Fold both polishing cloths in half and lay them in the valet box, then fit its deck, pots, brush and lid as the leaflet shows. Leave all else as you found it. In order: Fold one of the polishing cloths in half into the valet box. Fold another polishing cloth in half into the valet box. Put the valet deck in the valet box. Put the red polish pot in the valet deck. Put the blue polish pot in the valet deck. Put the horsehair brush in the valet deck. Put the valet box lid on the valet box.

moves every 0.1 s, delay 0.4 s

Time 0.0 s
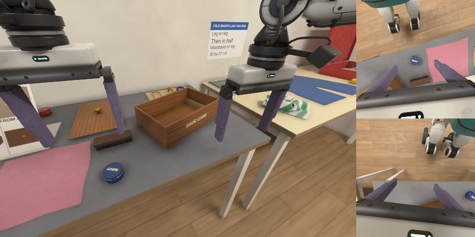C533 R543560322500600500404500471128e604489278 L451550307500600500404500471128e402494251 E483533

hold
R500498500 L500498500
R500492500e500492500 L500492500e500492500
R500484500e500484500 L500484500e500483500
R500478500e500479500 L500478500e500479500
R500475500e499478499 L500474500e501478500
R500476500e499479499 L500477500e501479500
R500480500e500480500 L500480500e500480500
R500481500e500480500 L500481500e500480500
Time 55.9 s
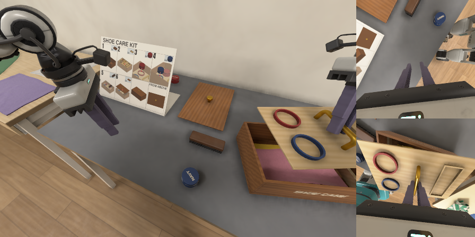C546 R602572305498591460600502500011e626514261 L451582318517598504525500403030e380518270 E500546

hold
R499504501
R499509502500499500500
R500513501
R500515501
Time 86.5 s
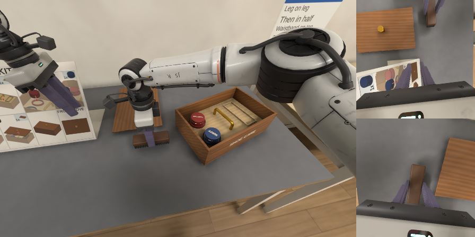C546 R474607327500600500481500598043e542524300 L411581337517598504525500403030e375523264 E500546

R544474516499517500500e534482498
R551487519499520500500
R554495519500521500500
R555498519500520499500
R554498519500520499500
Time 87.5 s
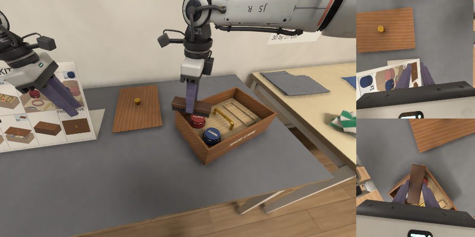C546 R514579341500600500533500594043e573507297 L411582337517598504525500403030e375523264 E500546

R554498520500521499500e519503493
R553501520500521500500e516505495
R551508518500520500500
R543522515500516499500
R531535511501511499500
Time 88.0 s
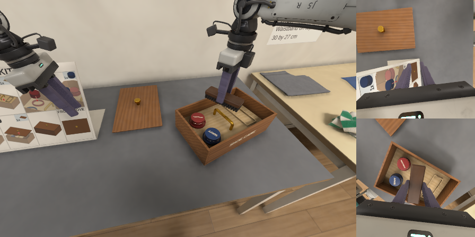C546 R544578352499600500567501574043e588508293 L411582337517598504525500403030e375523264 E500546

R516536506501506499500
R506528502
R500515501
R499504500500500500500
hold
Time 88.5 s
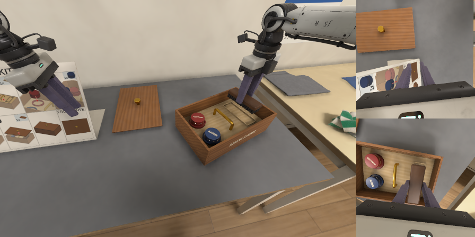C546 R567589361500600500586500551043e595514292 L411582337517598504525500403030e375523264 E500546

R500499500
R500500500
R499505500
R498511500
R498514500
R499515500
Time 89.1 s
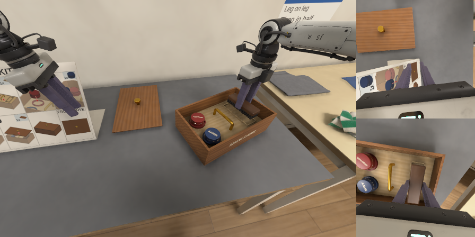C546 R567595361500600500587500550043e596518292 L411582337517598504525500403030e375523264 E500546

R500513500
R500510500
R500505500
hold
hold
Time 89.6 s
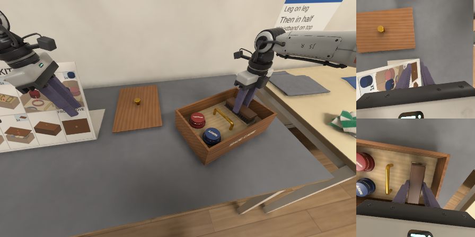C546 R566601361500600500587500550043e596520293 L411582337517598504525500403030e375523264 E500546

R500502500500501500519
hold
hold
hold
hold
hold
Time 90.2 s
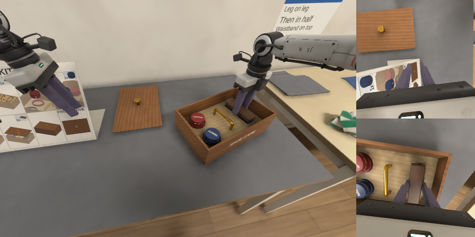C546 R567603361500600500587500549043e596521294 L411582337517598504525500403030e375523264 E500546

hold
hold
R501488500 L510504497501491501528
R503475500 L521508496502481501500
R511462499 L529511501504473501500
R522457497 L533513510505467501500
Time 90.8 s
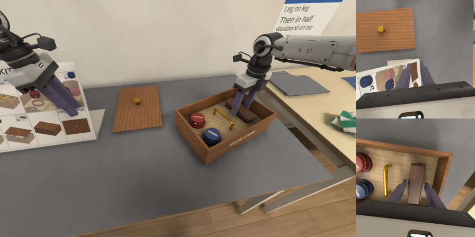C546 R566603361500600500587500549062e596522293 L411582337517598504525500403030e375523264 E500546

R537465496e515485485 L533514525505465500500
R546479495e517491485 L529514540506465499500
R542490495 L526513549507466499500
R530496496 L524512552507468497500e534498536
R516499498 L523512554508469496500e536500533
